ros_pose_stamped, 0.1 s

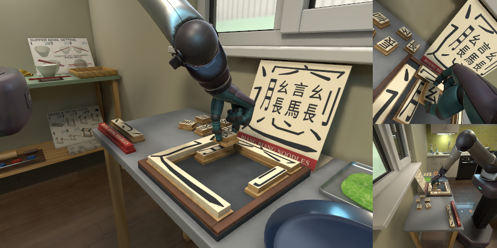R 525 -143 78, -1 0 -100, 100 1 -1, 23, tips 15 20 124, 16 71 125, 6 45 63, -10 42 56, -22 42 51. Base. Camera 146 -486 288, 56 75 -35, 80 -60 -1
pose: {position: {x: 0.5253, y: -0.1433, z: 0.0776}, orientation: {x: -0.702, y: -0.712, z: 0.002, w: 0.002}}
gripper: {position: 0.0229}
thumb: {thumb_x: 0.0152, thumb_y: 0.0199, thumb_z: 0.1242}
index: {index_x: 0.0158, index_y: 0.0710, index_z: 0.1252}
middle: {middle_x: 0.0065, middle_y: 0.0447, middle_z: 0.0628}
ring: {ring_x: -0.0104, ring_y: 0.0424, ring_z: 0.0562}
little: {little_x: -0.0218, little_y: 0.0416, little_z: 0.0514}
base: {forward: 0.0000, left: 0.0000, turn_left: 0.000}

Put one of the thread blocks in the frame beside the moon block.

pose: {position: {x: 0.5272, y: -0.1664, z: 0.0630}, orientation: {x: -0.703, y: -0.711, z: 0.000, w: -0.001}}
gripper: {position: 0.0074}
thumb: {thumb_x: 0.0161, thumb_y: 0.0327, thumb_z: 0.1213}
index: {index_x: 0.0171, index_y: 0.0586, index_z: 0.1224}
middle: {middle_x: 0.0065, middle_y: 0.0447, middle_z: 0.0627}
ring: {ring_x: -0.0106, ring_y: 0.0426, ring_z: 0.0559}
little: {little_x: -0.0211, little_y: 0.0407, little_z: 0.0522}
